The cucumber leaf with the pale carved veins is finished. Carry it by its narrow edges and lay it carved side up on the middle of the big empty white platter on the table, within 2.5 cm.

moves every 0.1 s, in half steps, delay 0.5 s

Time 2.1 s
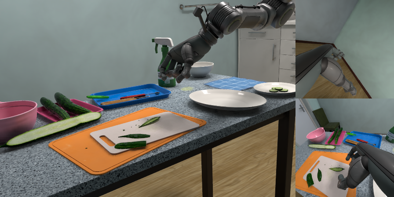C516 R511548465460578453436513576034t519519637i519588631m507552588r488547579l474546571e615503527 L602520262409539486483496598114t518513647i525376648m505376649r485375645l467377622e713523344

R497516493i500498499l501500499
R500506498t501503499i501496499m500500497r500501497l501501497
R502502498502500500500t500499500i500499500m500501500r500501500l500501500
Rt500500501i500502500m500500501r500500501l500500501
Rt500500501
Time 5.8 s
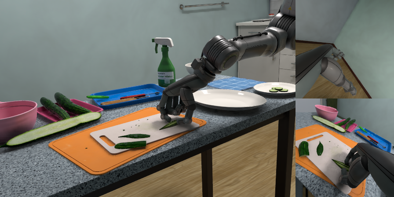C516 R513577450480595477425500566010t520535628i521574630m507551588r489548578l475546571e615519494 L602520262409539486483496598114t518513647i525376648m505376649r485375645l467377622e713523344

R502496500t501505498i501495498m500500496l501501497
R502490500m500500496r500500497l501501497
R502484500m500500496r500500497l500500497
R504474501m500500496r499500497l500500497
R504468503m500500497r499501497l500501497
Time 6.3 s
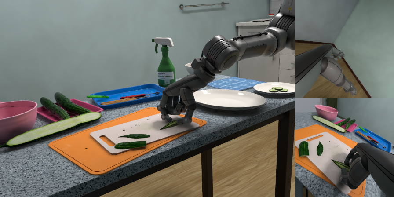C516 R513577450480595477425500566008t520536628i521572629m507552585r489548576l475546569e615519494 L602520262409539486483496598114t518513647i525376648m505376649r485375645l467377622e713523344

R505462505
R507466505m500501498r500501498
R508476503
Rm500501499r500502499l500501499
R502494500
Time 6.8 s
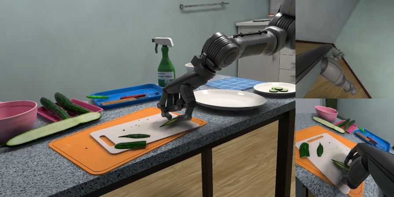C516 R513573450480595477425500566008t521536628i521572630m507552579r488548571l475548564e615519495 L602520262409539486483496598114t518513647i525376648m505376649r485375645l467377622e713523344

hold
hold
hold
R509492508500504500500
R521486518500510500500
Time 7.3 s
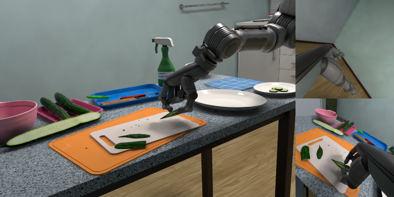C516 R514569451480595477425500566009t521536628i521572630m507553577r488550569l474549562e615518497 L602520262409539486483496598114t518513647i525376648m505376649r485375645l467377622e713523344

R543480534500520500500
R562476550500530500500
R582476565500538500500
R592478575500542500500
R598482578500544500500
R600488580500546500500
R600494580500546500500
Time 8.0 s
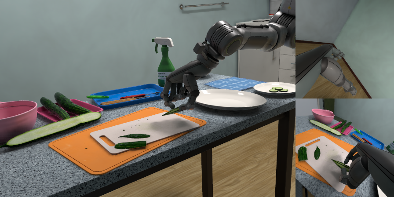C516 R518566454479595479430500572009t521536628i521572630m507553577r488550569l474549562e619518499 L602520262409539486483496598114t518513647i525376648m505376649r485375645l467377622e713523344

R600500580502546500500
R600508580502546498500
R598518580502546498500
R590536575500546498500
R580554565500544500500
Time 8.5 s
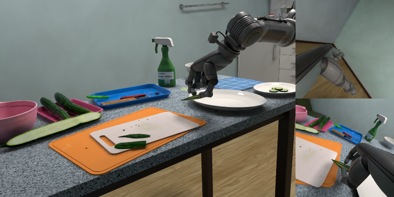C516 R536562469473595485453501588009t521536628i521572630m507553577r488550569l474549562e633516504 L602520262409539486483496598114t518513647i525376648m505376649r485375645l467377622e713523344

R555562544500534500500
R532560524500522500500
R513544508
R504528503
R502514502
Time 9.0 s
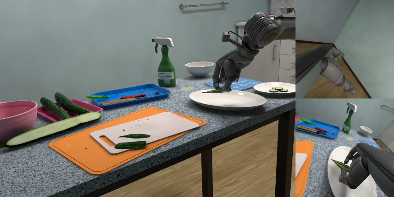C516 R559566488470595496490500599009t521536628i521572630m507553577r488550569l474549562e651511509 L602520262409539486483496598114t518513647i525376648m505376649r485375645l467377622e713523344

hold
R502500500
hold
hold
hold
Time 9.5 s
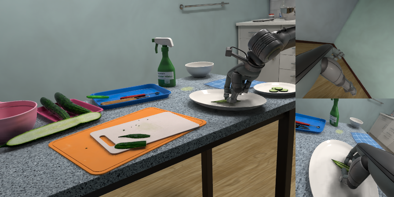C516 R564577493470595500503500600009t521536628i521572630m507553577r488550569l474549562e653512507 L602520262409539486483496598114t518513647i525376648m505376649r485375645l467377622e713523344

hold
R500500502
R500502502
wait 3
Rt499503499i500497499
Rt500501500i500499500
Rt500499500i500501500
